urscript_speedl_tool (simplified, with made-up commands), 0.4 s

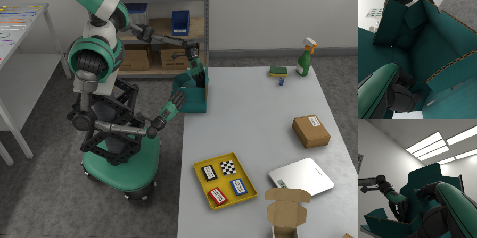R -87 1088 1267, 35 25 91, 54 -84 2, 96, tips 15 -10 123, 22 104 124, 4 105 125, -13 105 121, -28 102 103. L 55 1131 1456, 37 93 -2, 2 1 100, 0, tips 17 -44 122, 16 -55 126, 6 -45 62, -10 -43 56, -22 -42 51. Base. Camera 1917, -4 70 72, 100 6 0

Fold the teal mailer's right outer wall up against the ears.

right: speedl(in_tool([-0.001, 0.005, 0.023, 0.24, -0.02, 0.09]), a=5)
right: rq_move(16)
right: set_thumb([0.000, 0.010, 0.001])
right: set_index([-0.002, -0.010, 0.003])
right: set_middle([0.000, -0.010, 0.002])
right: set_ring([0.000, -0.010, 0.000])
right: set_little([0.000, -0.004, 0.003])
left: speedl(in_tool([0.000, 0.000, 0.000, 0.00, 0.00, 0.00]), a=5)
left: rq_move(255)
left: set_thumb([0.000, 0.000, 0.000])
left: set_index([0.000, 0.000, 0.000])
left: set_middle([0.000, 0.000, 0.000])
left: set_ring([0.000, 0.000, 0.000])
left: set_little([0.000, 0.000, 0.000])
set_base([0.000, 0.000, 0.000])
